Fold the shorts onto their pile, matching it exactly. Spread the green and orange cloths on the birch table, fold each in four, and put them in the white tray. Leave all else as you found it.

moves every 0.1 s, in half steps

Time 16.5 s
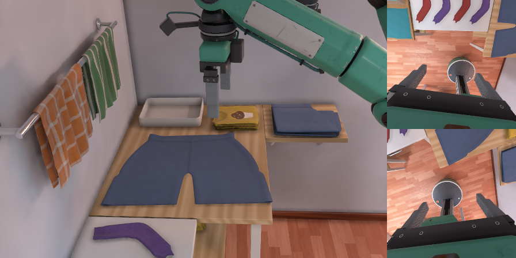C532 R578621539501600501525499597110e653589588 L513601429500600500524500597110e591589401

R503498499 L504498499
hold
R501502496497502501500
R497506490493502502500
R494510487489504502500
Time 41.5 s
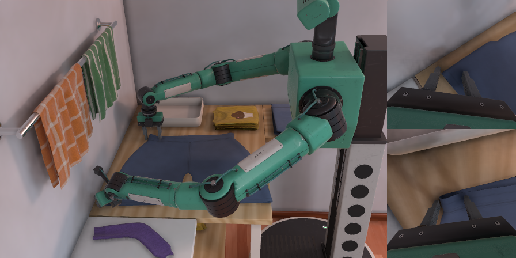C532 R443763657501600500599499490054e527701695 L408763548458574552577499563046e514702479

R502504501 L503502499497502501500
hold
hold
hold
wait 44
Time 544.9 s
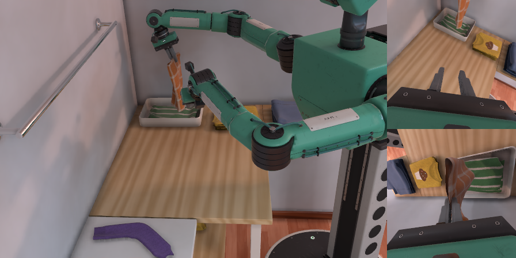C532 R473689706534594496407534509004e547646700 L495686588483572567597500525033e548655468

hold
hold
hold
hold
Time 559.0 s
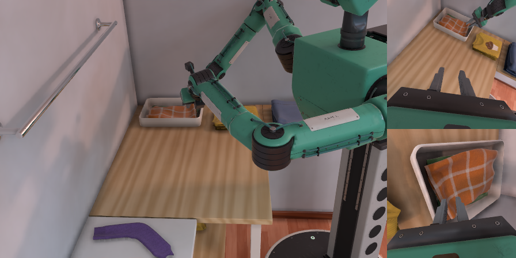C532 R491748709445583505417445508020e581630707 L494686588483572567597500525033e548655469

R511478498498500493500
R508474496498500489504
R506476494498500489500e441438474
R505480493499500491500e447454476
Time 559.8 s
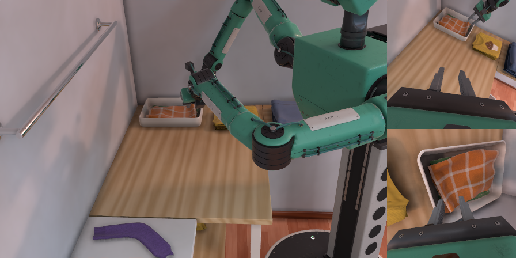C532 R492739709455589505411455509034e560608696 L495686588483572567597500525033e548655469

R504486495498500493500
R506486494500500494505
R499476496498500493500
R489464496499500491500e410466420
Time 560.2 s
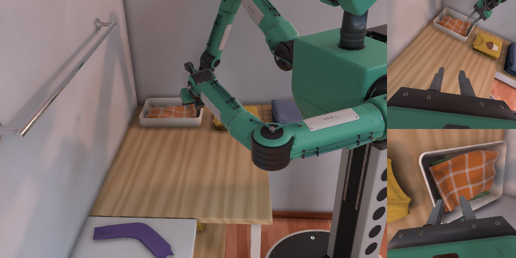C532 R492736708460591504409460509039e545600685 L495686588483572567597500525033e548655469

R479458492498500487506e407468411
R474450490498500482500e405474397
R471442492499498480505e396480381
R469440491499500480500e402494377
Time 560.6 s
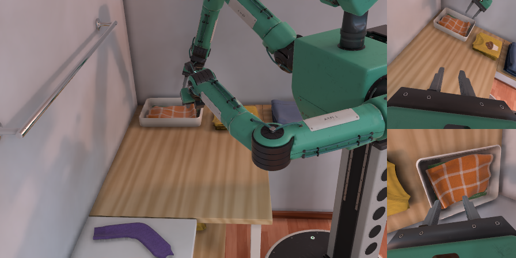C532 R486726706471596503405471509050e526593663 L494686588483572567597500525033e548655469

R467438490499500480506
R467438490497500480500e443506411
R467436490497500480505e465502438
R467436492497500480500e481498459
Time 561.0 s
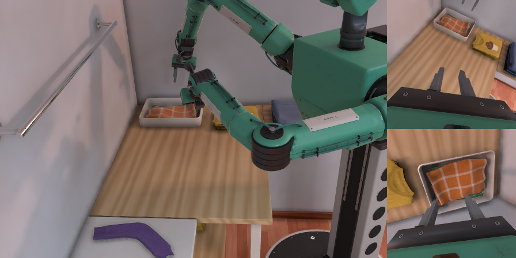C532 R478713704486599501401486510061e514592644 L494686588483572567597500525033e548655469

R467436492499500480506e489498471
R467436490499500480500e494498481
R467438490498500482500e497500490
R479454494498500487500e496502499
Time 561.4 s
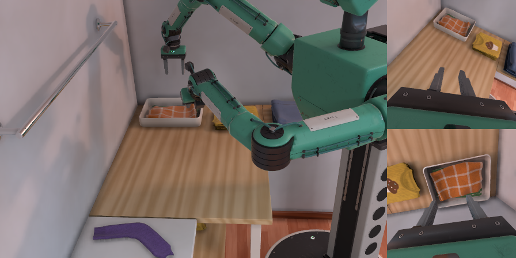C532 R471700702501600500400501510067e513591639 L494686588483572567597500525033e548655469

R494480498e497506503
Re497506503
hold
R503496499499500502511 L503496499500500500519
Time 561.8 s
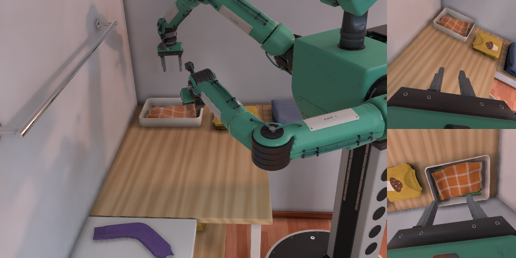C532 R470698702504600500401504510067e513591639 L494686588483572567597500525033e548655469

R508494496 L508494490
R513492494500500500518e507494505 L514492479499500502526
R516488491e512488507 L518490473
R519488490500500500511e514486507 L520488473500500500519
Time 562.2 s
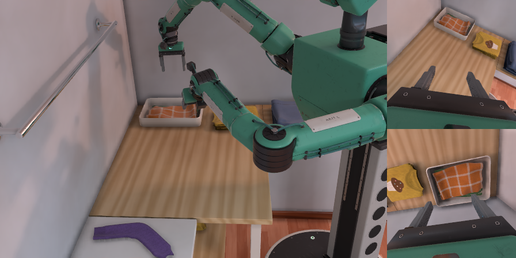C532 R472697701504600499401504510088e515588640 L496685585482572567597501525072e549654465

R518488492e515486505 L520488475
R515488493500500500511e512488507 L518490475500500500519
R516490491e513488505 L518492475
R516490491e513488505 L516490474
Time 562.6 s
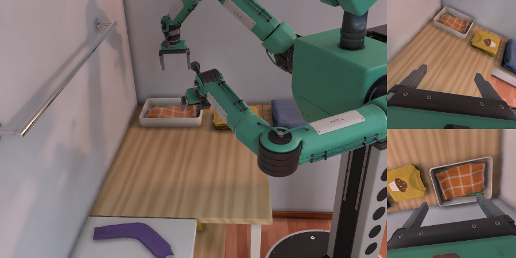C532 R474695700504600499401504510110e519584641 L500683580482572567597500525109e551653459

R513492494 L513492481
hold
hold
hold
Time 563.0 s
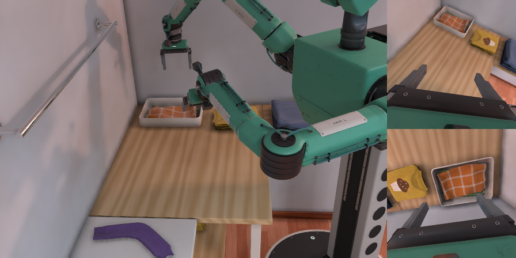C532 R476695699504600499401504510110e521583642 L501682577482572567597500525109e552653457

hold
hold
L506498496
hold
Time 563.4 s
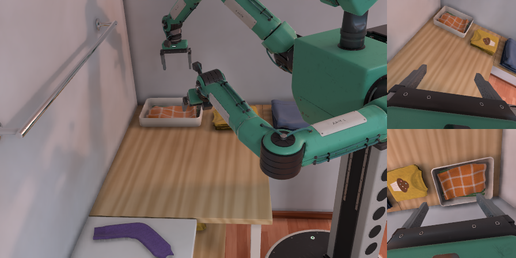C532 R476695699504600499401504510110e521583642 L501682577482572567597500525109e552653457

hold
hold
B499501500
B497508500
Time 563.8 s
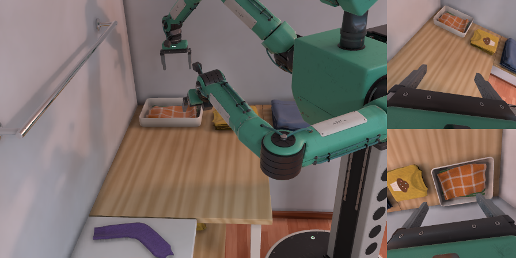C532 R476695699504600499401504510110e521583642 L501682577483572567597500525109e552653457

R505496498 B492518500
B487528500
B482537500
B479546500
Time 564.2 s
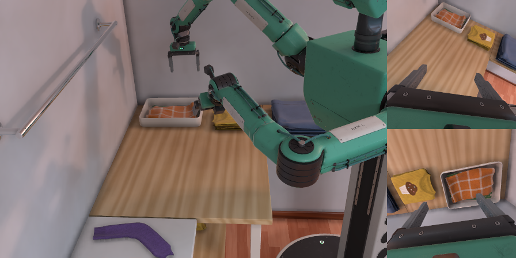C532 R487694690504600499401504510110e530582633 L513682568483572567597500525109e562653449

B475553499
B473557499
L502498501 B472560500
B472562500
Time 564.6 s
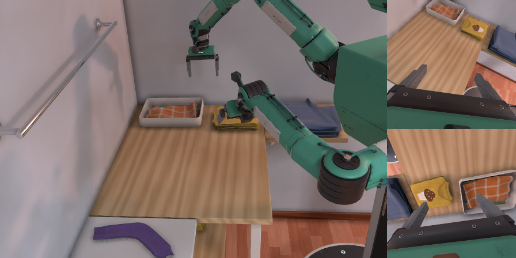C532 R509695673504600499401504510110e550583617 L533682551483572567597500525109e582653433

B472561500
B473558500
B476552500
B479546500
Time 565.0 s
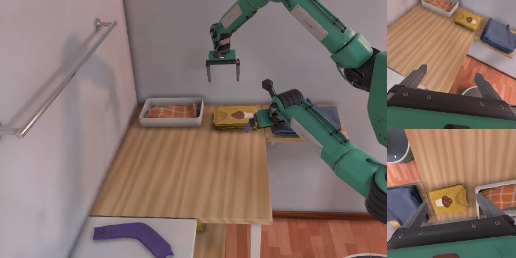C532 R529694656504600500401504510110e571583601 L554682534482572567597500525109e602653416

B482538500
B487528500
B492518500
hold
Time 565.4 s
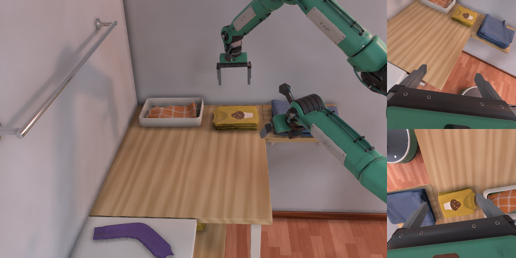C532 R538694649504600500401504510110e582583592 L563682527482572567597500525109e613653407

hold
hold
hold
R508492496
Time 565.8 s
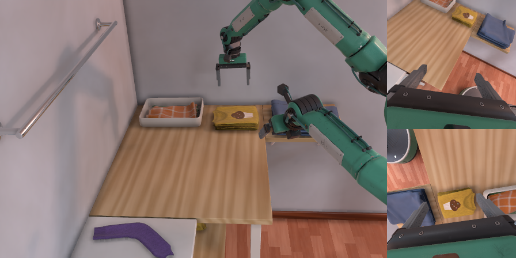C532 R537695649504600499401504510110e582583592 L562682528483572567597500525109e613653407

hold
hold
hold
hold
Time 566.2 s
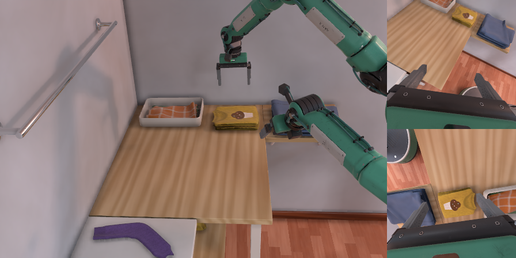C532 R537695649504600499401504510110e582583592 L562682527483572567597500525109e613653407

hold
hold
hold
hold
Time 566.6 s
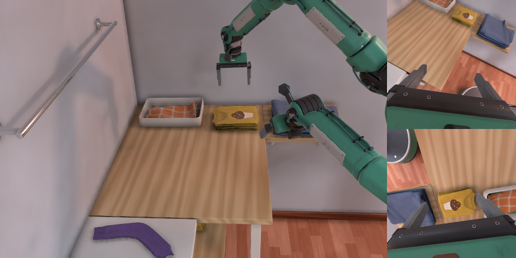C532 R538694649504600499401504510110e582583592 L562682527483572567597500525109e613653407

hold
hold
hold
hold
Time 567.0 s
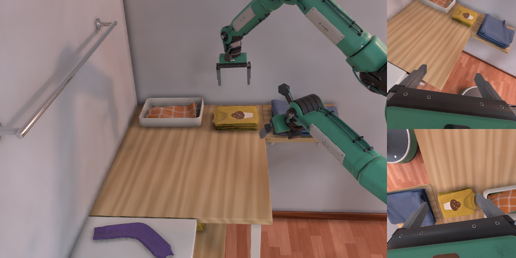C532 R537695649504600499401504510110e582583592 L562682527483572567597500525109e613653407

hold
hold
hold
hold
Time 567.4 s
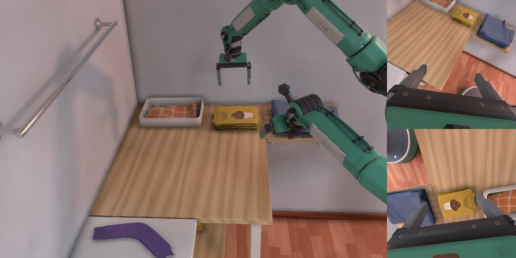C532 R538695649504600499401504510110e582583592 L562682527483572567597500525109e613653407

done
